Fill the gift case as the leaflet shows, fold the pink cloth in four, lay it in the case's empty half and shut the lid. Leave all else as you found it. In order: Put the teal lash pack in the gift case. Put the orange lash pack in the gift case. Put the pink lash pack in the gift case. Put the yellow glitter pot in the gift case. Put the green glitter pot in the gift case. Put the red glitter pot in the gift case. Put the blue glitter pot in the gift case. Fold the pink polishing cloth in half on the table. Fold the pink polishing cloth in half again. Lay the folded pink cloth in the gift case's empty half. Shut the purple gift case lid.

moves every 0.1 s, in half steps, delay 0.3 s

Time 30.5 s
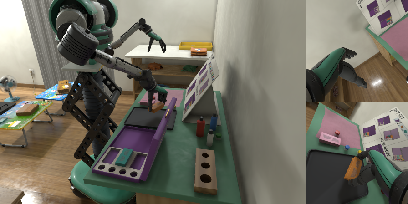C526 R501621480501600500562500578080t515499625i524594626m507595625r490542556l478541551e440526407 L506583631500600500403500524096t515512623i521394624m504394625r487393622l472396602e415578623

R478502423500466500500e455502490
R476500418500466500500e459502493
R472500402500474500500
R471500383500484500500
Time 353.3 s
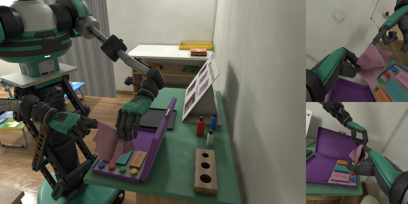C526 R442605399554583513577458452025t548549615i525638603m505540564r490538558l479538554e325545371 L474594384478591465548541578000t517456621i521442625m504443625r487447621l472445609e454547486

hold
hold
hold
hold
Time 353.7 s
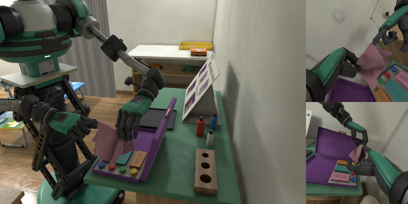C526 R442605399554583513577458452025t548549615i525638603m505540564r490538558l479538554e325545371 L474594384478591465548541578000t517456621i521442625m504443625r487447621l472445609e454547486

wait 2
R500500500 L500502500
R498508498502500502500 L498510498496500499500e500496498
R497518494503500504500 L497518494492498499500e501502496
R495524491503500506500 L497526490490498501500e489500491
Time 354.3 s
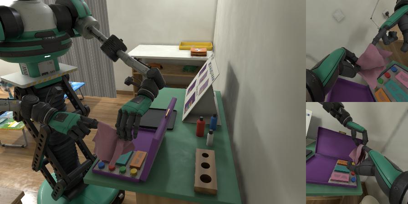C526 R442605399554583513577458452025t548549615i525638603m505540564r490538558l479538554e325545371 L474594384478591465548541578000t517456621i521442625m504443625r487447621l472445609e454547486

R493530491503500508500 L493534489488498500500e484502482
R493532491503500510500 L495536491486496500500e484504486
R493532495503500510500 L499538496488496498500e482500486
R495532505502500512500 L501538504490496497500e488510496
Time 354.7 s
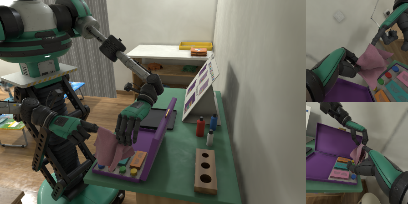C526 R441610398550585515579463451025t548549615i525638603m505540564r490538558l479538554e326546371 L473599381479588458547547575000t517456621i521442625m504443625r487447621l472445609e452547484

R498532512502500514500 L503538510492496497500e495518511
R500532516500500514500 L504538517494496497500e500524518
R502532516500500514500 L506538519495496495500e499524520
R504528519502498514500 L505536521495496495500
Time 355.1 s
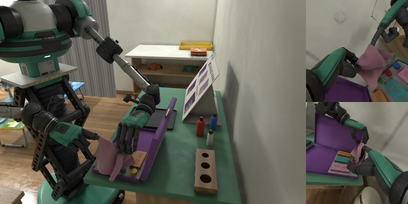C526 R440618398542589517582471450025t548549615i525638603m505540564r490538558l479538554e328547371 L473608382482585451545552573000t517456621i521442625m504443625r487447621l472445609e450549483

R505524523502498514500 L507532523494496497500
R507522527500498514500 L508528529496498498500
R508518531500498514500 L510526532498498498500
R510514536502498514500e536510501 L512524536498498498500
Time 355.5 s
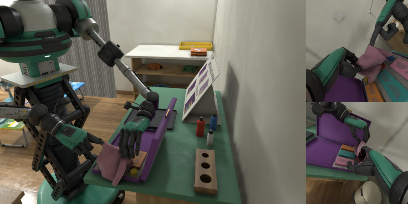C526 R440624403532593518585481450025t548549615i525638603m505540564r490538558l479538554e333550372 L475615386486584447544553572000t517456621i521442625m504443625r487447621l472445609e450555488

R512512536502500514500e540510501 L513520538498498498500
R514510536500500512500 L515516540498498498500
R513508540501498510500 L515512542
R515506542499498508500 L514508546
